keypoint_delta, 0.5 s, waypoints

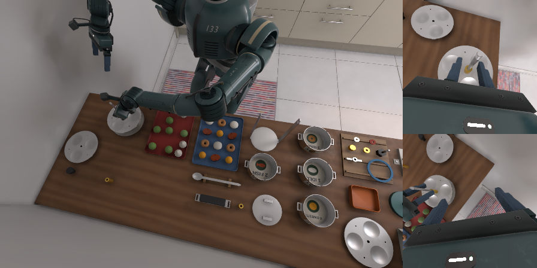R -470 589 594, -40 86 -32, -61 1 80, 110. L -420 701 404, -69 71 15, 22 1 98, 36. Base. Camera 833, -5 93 37, 100 6 0

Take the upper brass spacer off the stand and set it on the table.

R500500500 L499534500 B500500500
